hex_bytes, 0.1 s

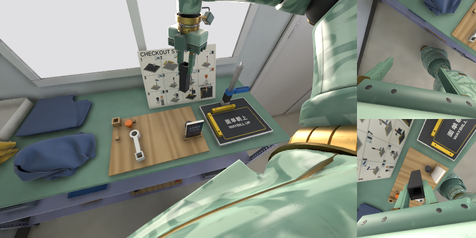R 25 231 403, -1 100 0, 81 1 -58, 30. L -410 183 -99, 0 100 0, 86 0 51, 110. Base. Head -30 52. Camera 529, 0 79 61, 100 0 0

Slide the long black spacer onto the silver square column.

8F08827948018018ACFEF800800800800800800000800800800800800
